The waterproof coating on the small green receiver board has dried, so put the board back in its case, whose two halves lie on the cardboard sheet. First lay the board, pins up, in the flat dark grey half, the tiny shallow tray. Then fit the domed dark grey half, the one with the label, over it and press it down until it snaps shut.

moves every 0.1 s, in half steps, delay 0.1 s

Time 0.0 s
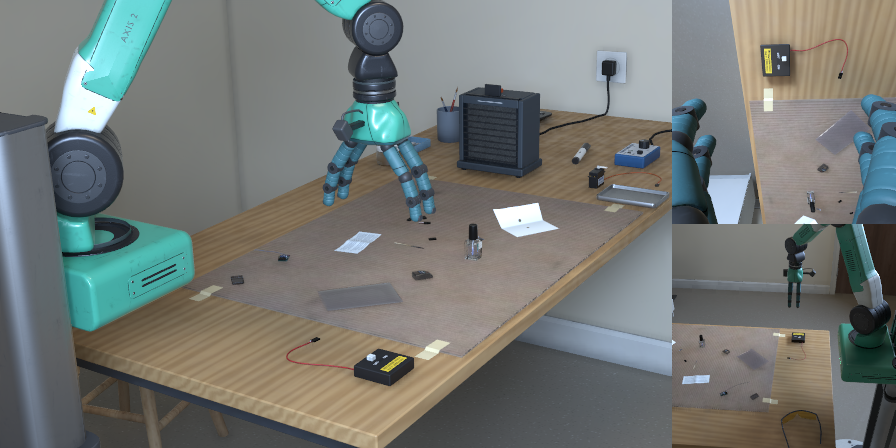C519 R509628634500600500418500557126t518426647i518574647m482574647r482426647e452517622

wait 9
R500500502t500501500i500499500m500499500r500501500
R495504513500498500500t500512500i500488500m500488500r500512500
R489510529500496500500
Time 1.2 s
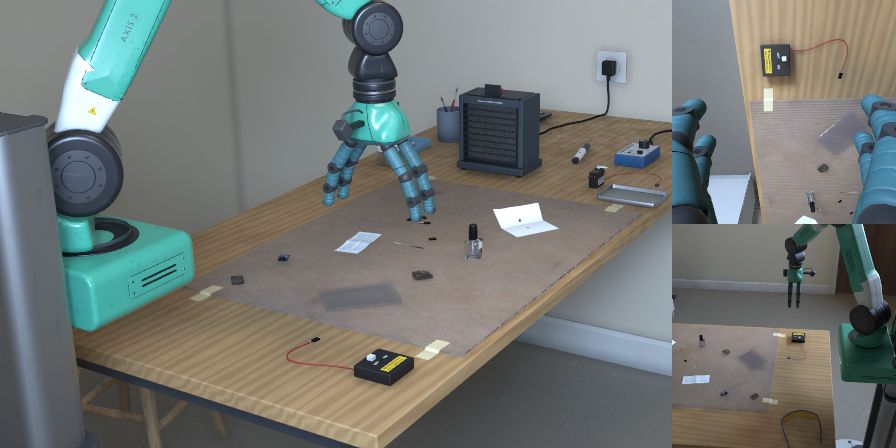C519 R509628634500600500418500557126t518427647i518573647m482573647r482427647e452517622

R483516546500494500500t500510499i500490499m500490499r500511499
R479522560500492500500t500507499i500490499m500490499r500510499
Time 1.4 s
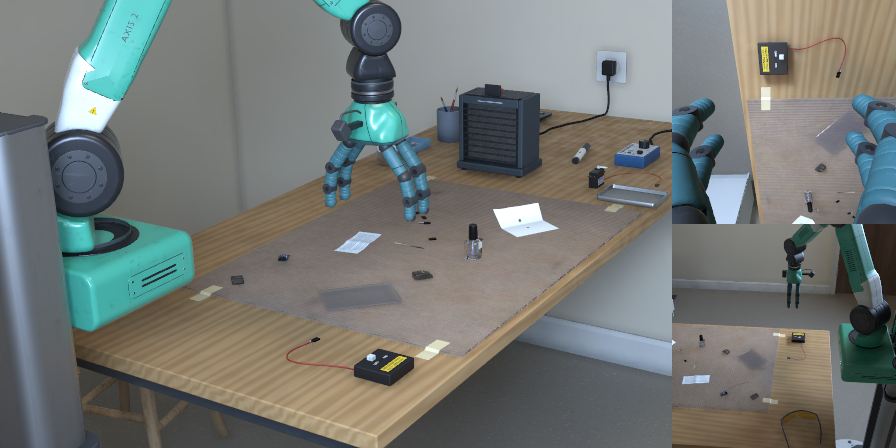C519 R508629637500600500417500556109t518437647i518562647m482562647r482438647e452517624

R474526574500490500500t500506500i500489500m500489500r500511500
R469528583500488500500t500506500i500488500m500488500r500512500
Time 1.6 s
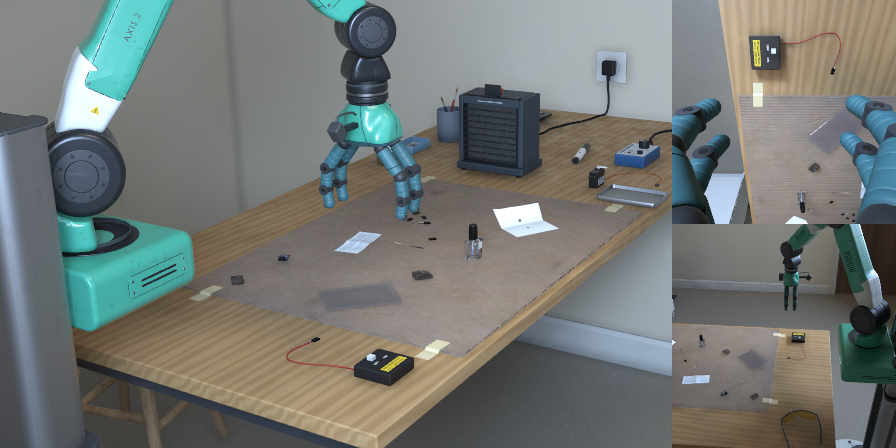C519 R506631642500600500416500554103t518440646i518559647m482559647r482442647e452518626

R466530589500488500500t500506500i500488498m500488498r500512498
R466530589502488500500t500507500i500488494m500488494r500512494
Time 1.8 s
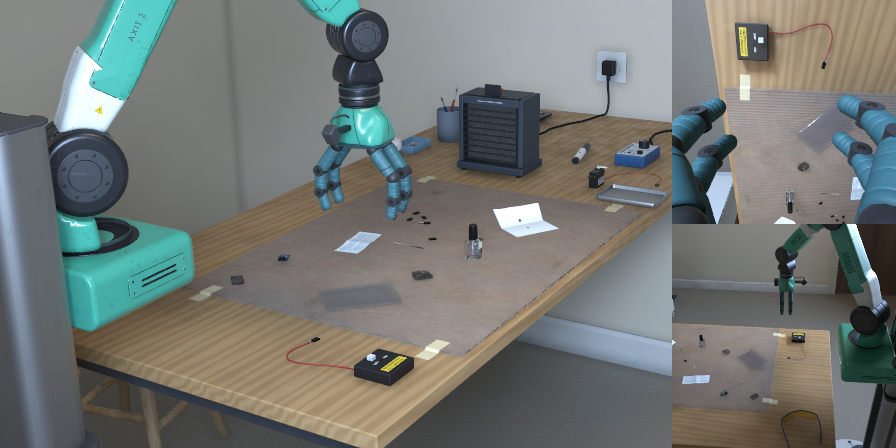C519 R502635652500600499413500550088t518445646i518550647m482550647r482451647e453519633

R468530589502488500500t500508500i500487488m500487488r500513488
R468530589502488500500t500509499i500487486m500487486r500513486
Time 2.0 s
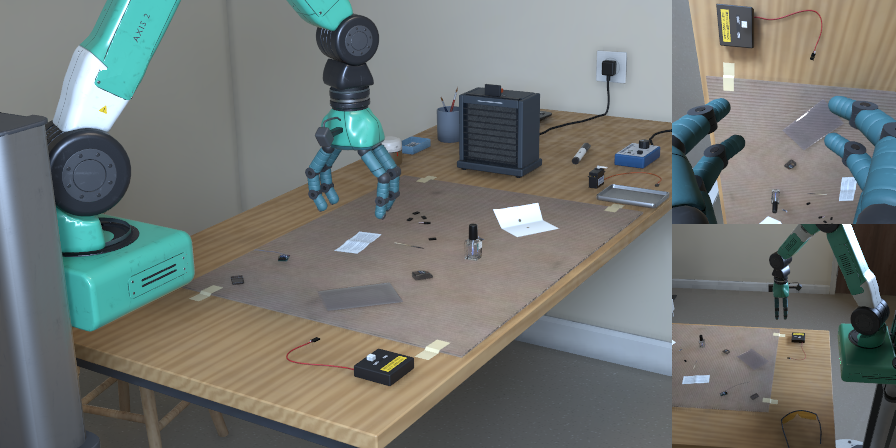C519 R500637659500600499412500547079t518448646i518543644m482543644r482457644e453520635

R468530589500488500500t500509495i500489490m500489490r500511490
R469530587500486500500t500509491i500490495m500490495r500510495
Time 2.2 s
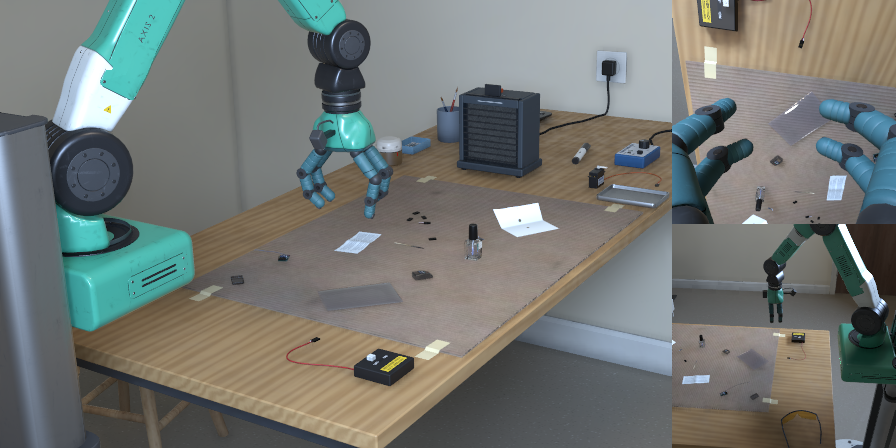C519 R496641670500600500409500542060t518456646i518532633m482532633r482468633e453523644

R469530587502486500500t500510488i500491499m500491499r500508499
R469530587502488500500t500511489i500495500m500495500
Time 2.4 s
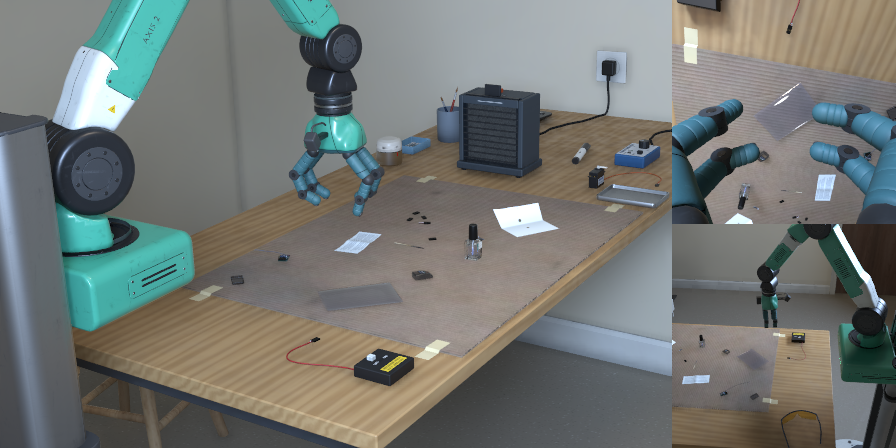C519 R493644679500600499407501538049t518462640i518527631m482527631r482474631e453525650

R467532587502488500500t500510493i500497500m500497500
R468530589500488500500t500509497
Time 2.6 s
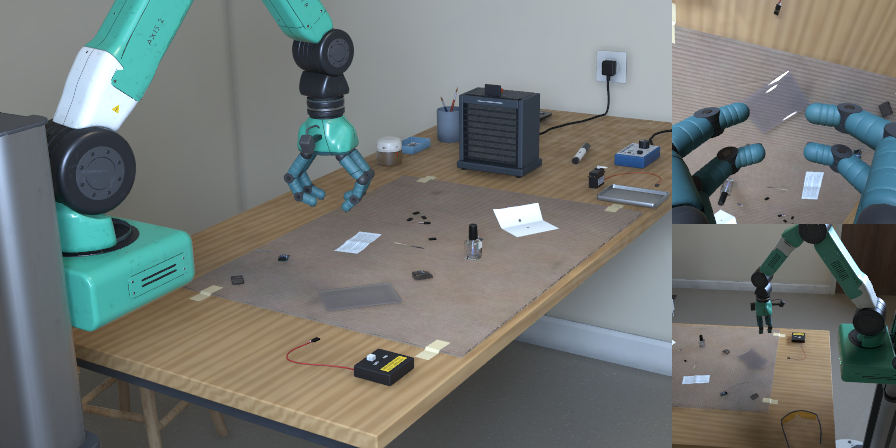C519 R489647688500600500406500534038t518469632i518523631m482523631r482477631e453528656

R468530589502488500500t500501501
R468530589502488500500t500500499i500495498m500495498r500505498
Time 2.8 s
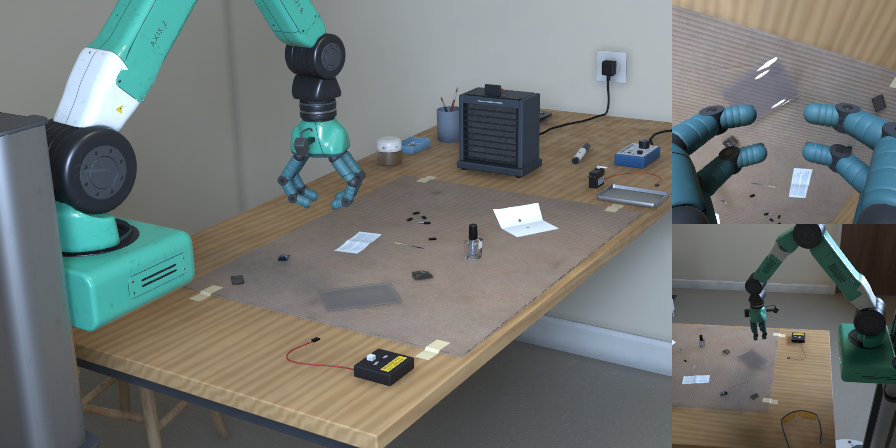C519 R486650697500600499405500530032t518475631i518523631m482523631r482478631e452531662

R469532587502488500500t500504500i500499500m500499500r500501500
R467532587500488500500t500504498i500497499m500497499r500503499
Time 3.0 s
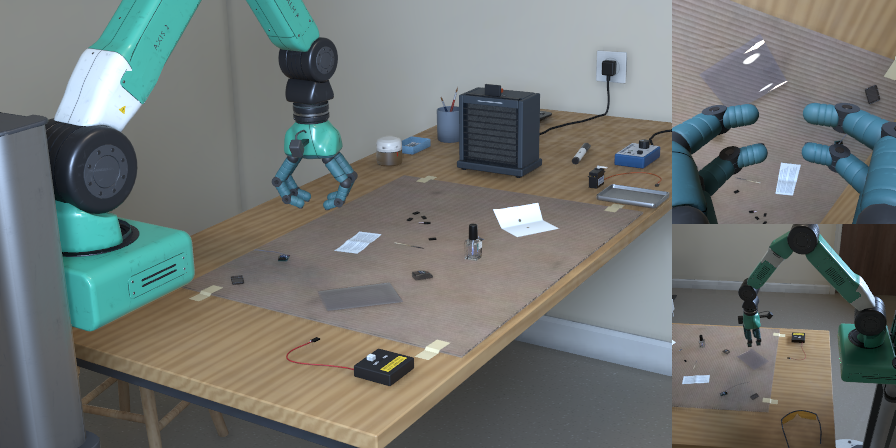C519 R483653706500600500403500526031t518473631i518521630m482521630r482480630e451535668

R467534587500490500500t500504500i500502501m500502501r500498501
R469536585500490500500
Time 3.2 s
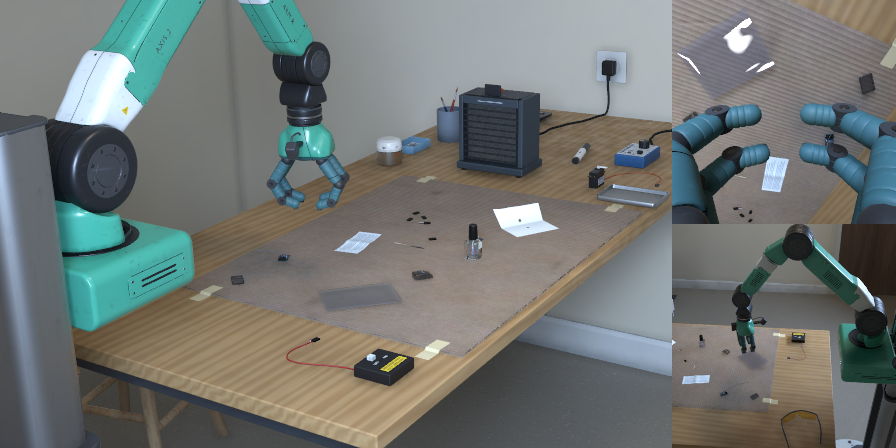C519 R480655712500600500403500523027t518477631i518520630m482520630r482480630e450537671

R469538585502490500500
R469540585502492500500
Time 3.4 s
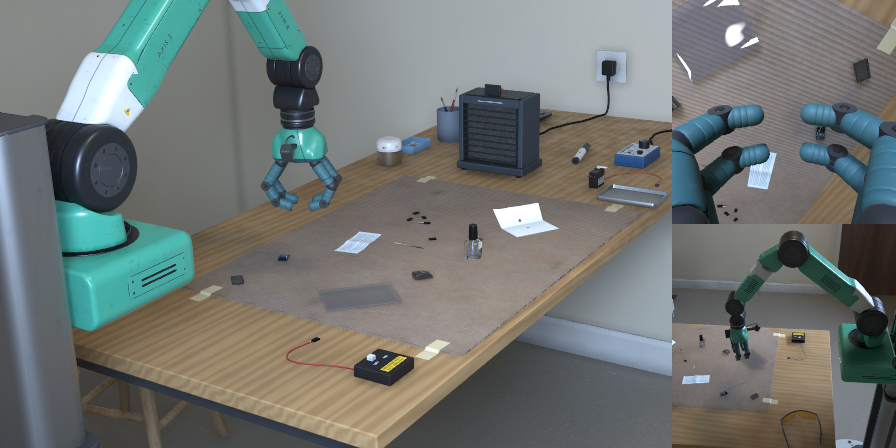C519 R477660723500600499402500518027t518478631i518521631m482521631r482479631e448545680

R469540583502494500500
R472542577502494500500
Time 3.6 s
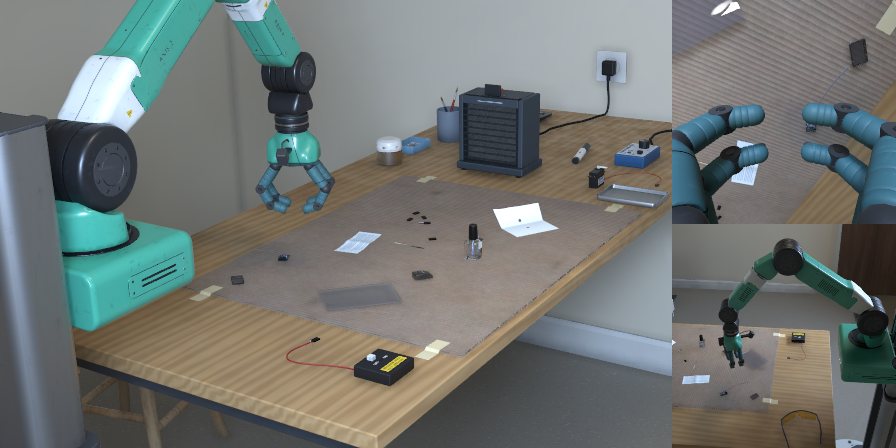C519 R474663729500600500401500517027t518478631i518522631m482522631r482478631e448547682

R475538568500494500500
R480532558
